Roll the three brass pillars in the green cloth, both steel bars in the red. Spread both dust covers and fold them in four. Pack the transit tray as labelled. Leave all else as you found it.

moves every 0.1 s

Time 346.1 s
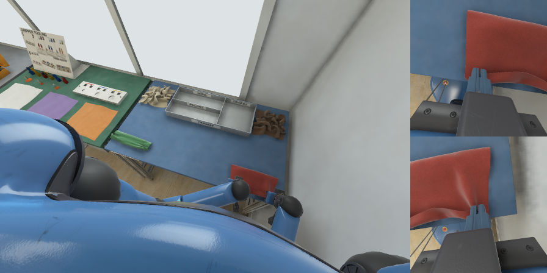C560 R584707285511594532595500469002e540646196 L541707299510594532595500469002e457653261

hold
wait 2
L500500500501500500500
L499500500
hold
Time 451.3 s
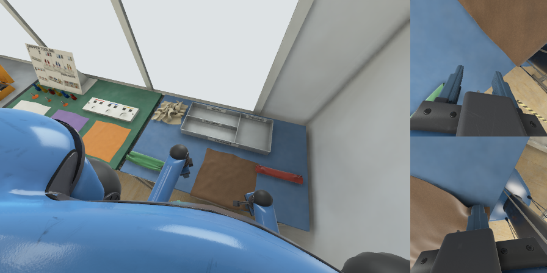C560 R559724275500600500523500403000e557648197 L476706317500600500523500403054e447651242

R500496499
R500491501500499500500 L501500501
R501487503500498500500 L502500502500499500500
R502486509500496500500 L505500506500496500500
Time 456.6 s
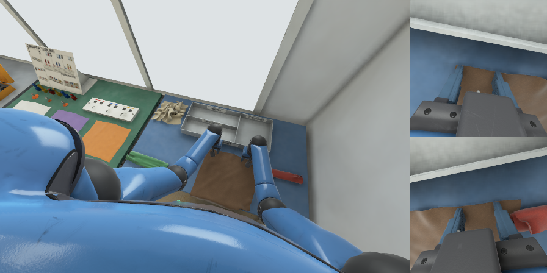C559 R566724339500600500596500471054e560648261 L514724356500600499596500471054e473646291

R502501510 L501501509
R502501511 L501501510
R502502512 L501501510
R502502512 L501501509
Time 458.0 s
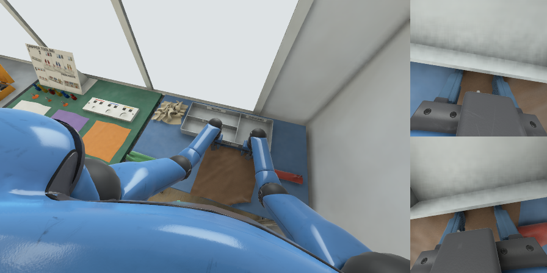C559 R568724349500600500596500472054e561642273 L515724364500600500596500471054e477642299

R499494498
R498489495
R498485491
R497487480
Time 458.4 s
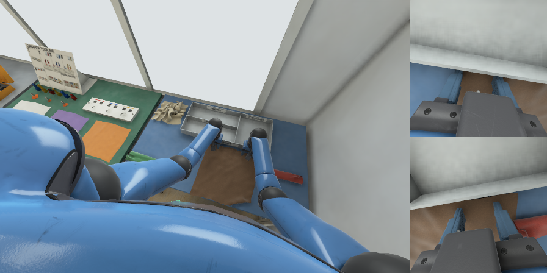C560 R567720346500600500596500471054e561644268 L515724364500600499596500471054e477642299

R496491470
R495496461
R494499455500501500500
R494500453
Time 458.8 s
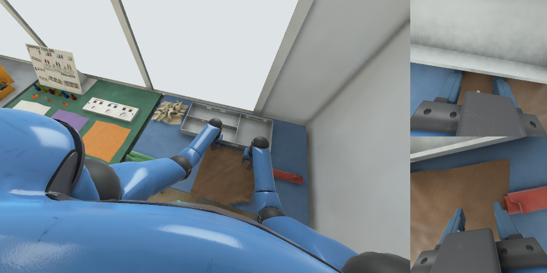C559 R565717330500600500596500471054e559651251 L515724364500600499596500471054e477642299

R494500453
R494500453
R494501453
R495502457500500500500
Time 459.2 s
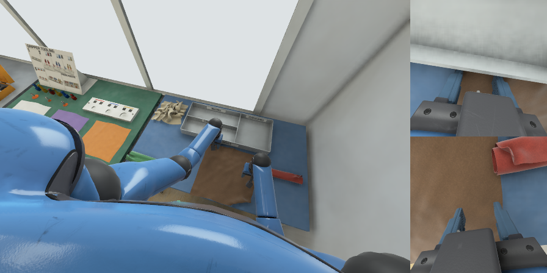C559 R562717310500600500596500471054e557653230 L515724364500600500596500471054e477642299

R496503462
R497506474
R498510486
R499512494
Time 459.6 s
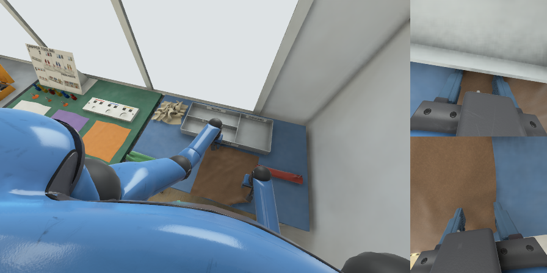C559 R561720298500600500596500471054e557653218 L515724364500600500596500471054e477642299

R499513498
R500510500
R500506500
hold
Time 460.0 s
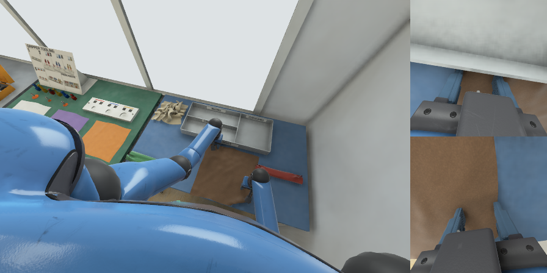C559 R561724297500600500596500471054e557653218 L515724364500600500596500471054e477642299

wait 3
R500502500
R500503500
R500504500
hold
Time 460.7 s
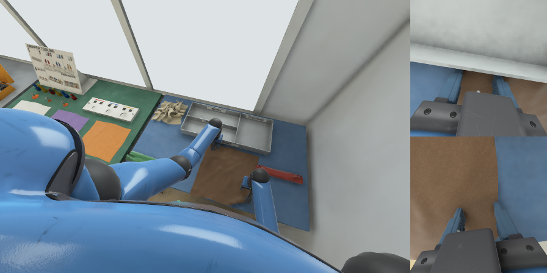C559 R561725297500600500596500471054e557653219 L515725364500600500596500471054e477642299

hold
R500503500
hold
R500503500500500500495
R499503500
R498503501500500500490
R497503501
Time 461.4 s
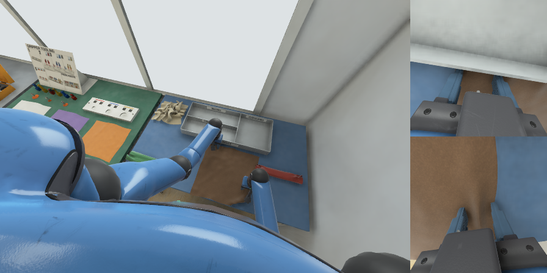C559 R560725297501600500596500471044e557653219 L515724364500600500596500471054e477642299

R497503501500500501495
R497503501
R497503501500500500495
R497503501
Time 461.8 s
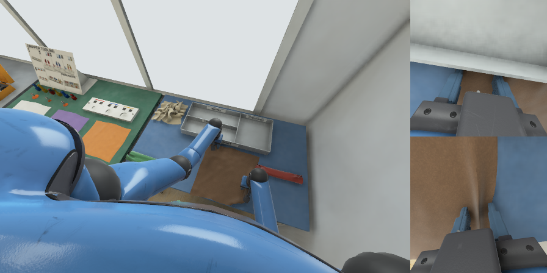C559 R559725298501600500596500471034e557653219 L515724364500600500596500471054e477642299

R497503500500500500494
R497503501
R497504501500500501495
R497504501
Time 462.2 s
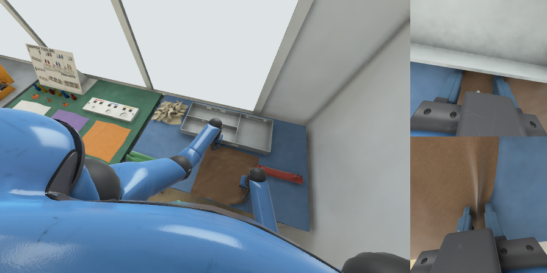C559 R558725298500600500596500471024e557653219 L515724364500600500596500471054e477642299

R497503500500500500495
R496503501
R496503501500500501495
R497503501
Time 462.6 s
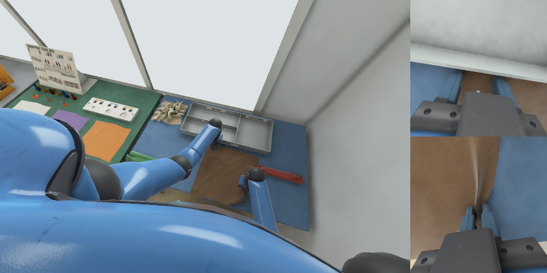C559 R557724299500600500596500471015e558653219 L515724364500600500596500471054e477642299

R497503501500500500492
R495503501500500500492
R494503502
hold
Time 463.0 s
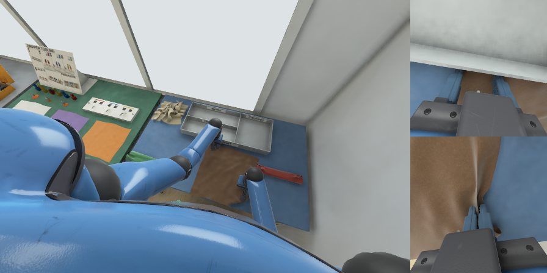C559 R555724299501600500596500471007e558653220 L515724364500600500596500471054e477642299

R498503501
hold
hold
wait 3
R500500500499500500500
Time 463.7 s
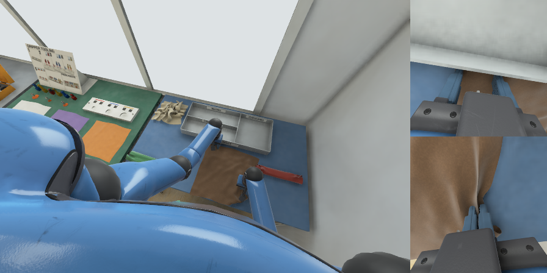C559 R555724299501600500596500471006e558653220 L515724364500600500596500471054e477642299

R500498500497500501500
R500494501496500502495
R501489501495500502500
R501487500494500502500
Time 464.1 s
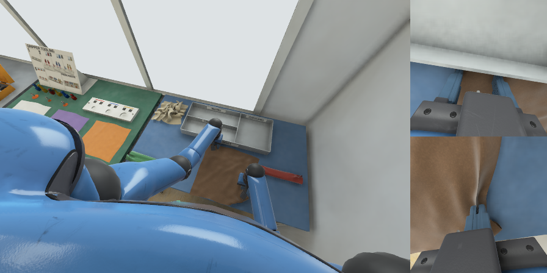C559 R555721299498600494596500471002e558653223 L515724364500600499596500471054e477642299

R501486500493500502500
R501485500493500502500
R501485501493500502500
R501487500493500502500
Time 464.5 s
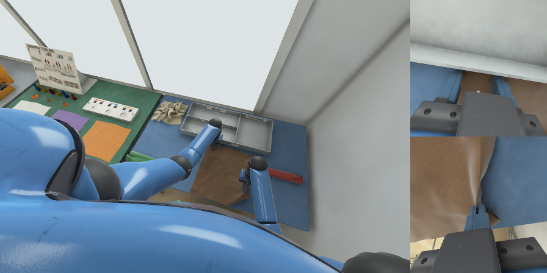C559 R555715299495598483596500471002e557653228 L515724364500600499596500471054e477642299

R501488500493500502500
R501491500495500501500
R500494500497500501500
R500497500
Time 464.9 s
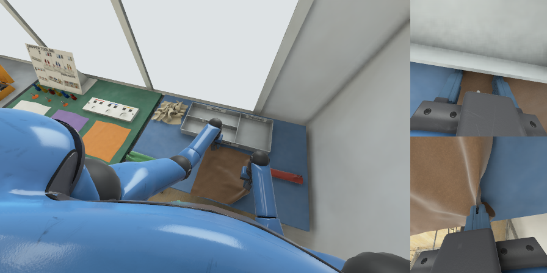C559 R555711299493597477596500471002e558653232 L515724364500600499596500471054e477642299

hold
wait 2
R501499502501500499500
R501497504
R502494506503500499500
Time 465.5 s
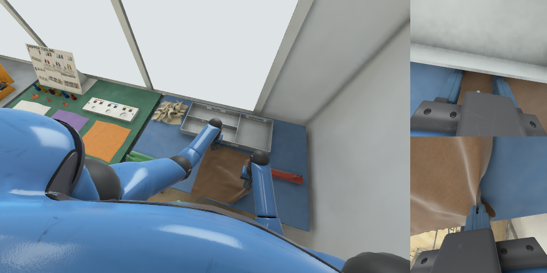C559 R556711300494597478596500471002e558653233 L515724364500600499596500471054e477642299

R504491509504500499500
R505489510505500499500
R505489511506500498500
R504489512506500498500
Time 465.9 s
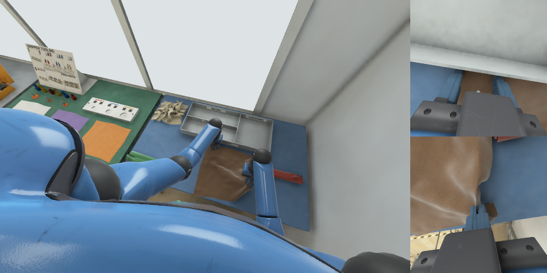C559 R558706304496599486596500471002e558653233 L515724364500600499596500471054e477642299

R504489512505500498500
R504489511505500498500
R504490510505500499500
R503492508504500499500
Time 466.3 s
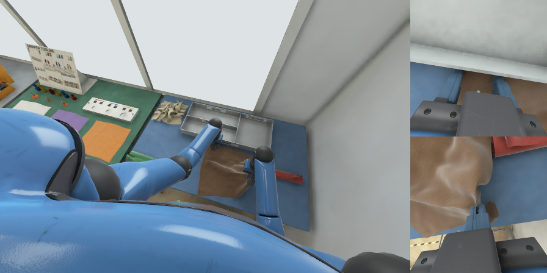C559 R559701309498600493596500471002e558653233 L515724364500600499596500471054e477642299

R502495505
hold
hold
hold
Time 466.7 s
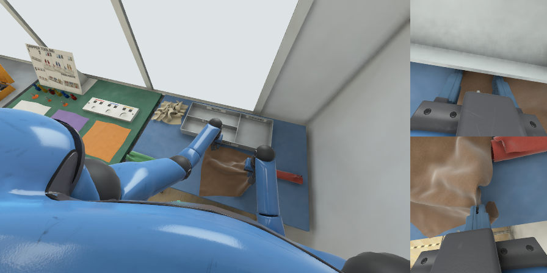C559 R560700310499600495596500471002e558653234 L515724364500600499596500471054e477642299

hold
hold
hold
R499501502501500500500
R498503504
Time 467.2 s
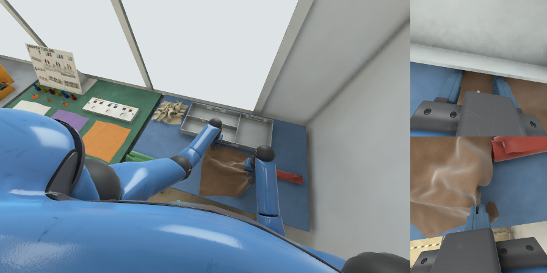C559 R560700310499600495596500471002e558653234 L515724364500600499596500471054e477642299

R496505506502500499500
R495506508503500499500
R494508508503500499500
R493509509
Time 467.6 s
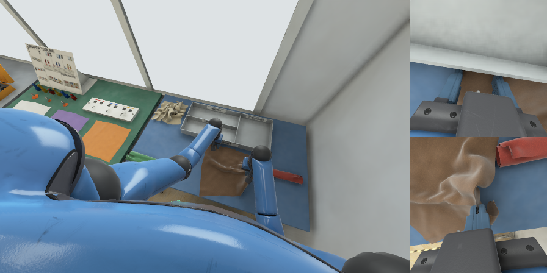C559 R558703313500600499596500471002e557653235 L515724364500600499596500471054e477642299

R493510509501500500500
R494510509
R494510508
R493510508
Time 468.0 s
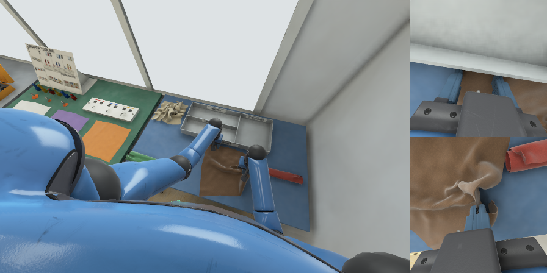C559 R555708317500600500596500471002e557653237 L515724364500600499596500471054e477642299

R494509508
R495508507
R496506505
R497504504
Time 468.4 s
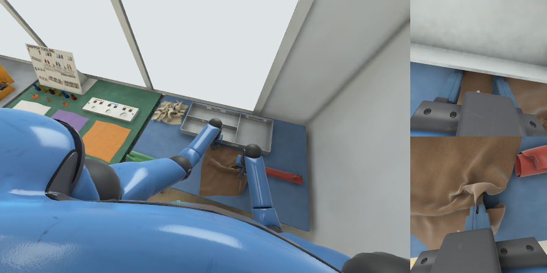C559 R553711320500600500596500471002e557653240 L515724364500600499596500471054e477642299

hold
hold
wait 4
R501501499
hold
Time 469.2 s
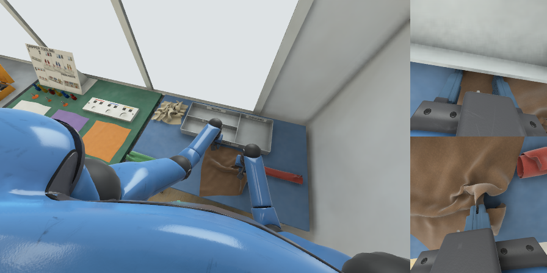C559 R552712320500600500596500471002e557653241 L515724364500600499596500471054e477642299

R500500500
hold
hold
R500501498
R500502496
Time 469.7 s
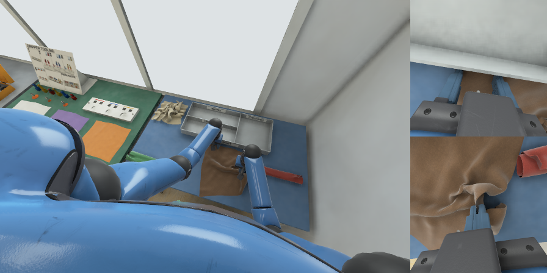C559 R552712319500600500596500471002e557653240 L515724364500600499596500471054e477642299

R500503492
R501504488499500500500
R501506485
R501507483499500501500 L500502500
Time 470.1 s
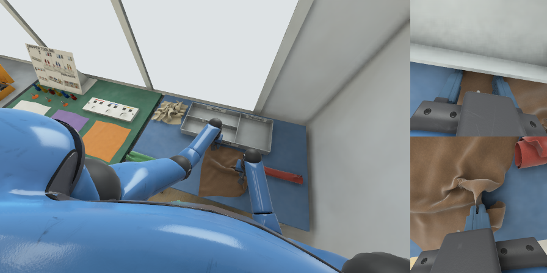C559 R553715314500600499596500471002e557653236 L515724364500600499596500471054e477642299

R501508482498500501500
R501508482
R501507482498500500500 L499502500
R500507482 L499502499
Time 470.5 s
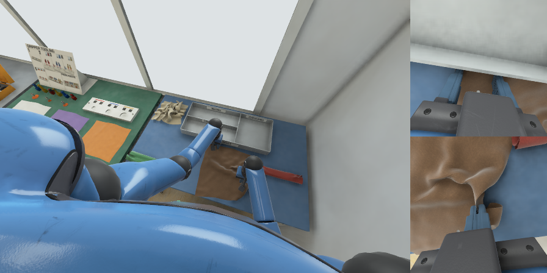C559 R553718306499600496596500471002e557654229 L515724364500600500596500471054e477642299

R499507482498500500500 L497502497
R497505483 L496502494
R495504483499500501500 L494502490
R494503484498500501500 L492502487
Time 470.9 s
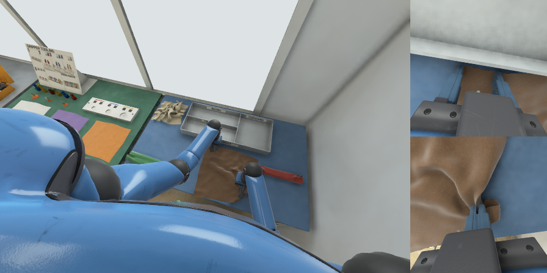C560 R552720298498600494596500471002e558653223 L513724361500600500596500471054e475644296

R493503484 L491502485
R492502484499500500500 L491503485
R492502484498500501500 L491503485
R492502485 L490503484
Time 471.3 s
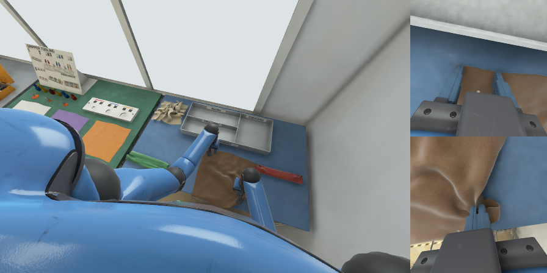C559 R548721291498600492596500471002e559653218 L510725355500600500596500471054e471647289

R492502485498500501500 L490503484
R492502485 L490503484
R492503484498500500500 L490503485
R492502484498500501500 L490503485
